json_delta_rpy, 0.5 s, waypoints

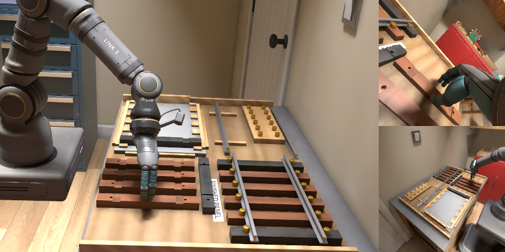R 386 -234 62, 0 0 -100, 1 -100 0, 32, tips 13 17 105, 18 61 105, 3 62 106. Base. Camera 406 -1036 578, 6 91 -41, 100 -4 6

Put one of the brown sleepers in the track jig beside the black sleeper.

{"arm": {"position": {"x": -0.9, "y": 0.3, "z": -26.1}, "rotation": {"roll": -0.1, "pitch": 0.0, "yaw": 0.0}, "grip": 0.40, "thumb": {"thumb_x": -0.1, "thumb_y": -0.1, "thumb_z": 0.1}, "index": {"index_x": -0.3, "index_y": -0.2, "index_z": 0.2}, "middle": {"middle_x": 0.8, "middle_y": 0.3, "middle_z": 0.1}}, "base": {"forward": -0.1, "left": 0.1, "turn_left": 0.0}}
